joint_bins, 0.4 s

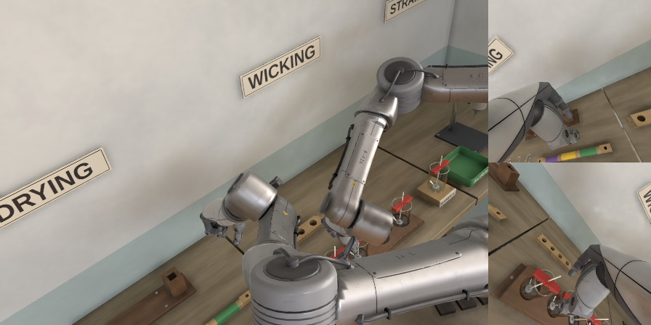R joints 96 0 -93 84 -116 100 -65, 468 137 135, -3 -27 -96, 97 -25 4, 32, tips 13 18 134, 16 84 135, 7 48 77, -11 44 69. L joints 90 83 -107 121 49 -47 81, 645 349 252, 0 0 -100, -100 -5 0, 14, tips 15 -29 134, 16 -71 136, 7 -47 80, -11 -44 71. Torso joints 778. Base. Camera 96 775 1040, 56 -53 -64, -76 -64 -14

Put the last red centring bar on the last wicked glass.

139 177 138 186 130 121 129 113 127 124 128 128 133 128 128 128 129 128 128 128 128 128 128 128 129 128 128 34 128 128 128 128 128 128 128 128 128 128 128 128 127 128 128 128
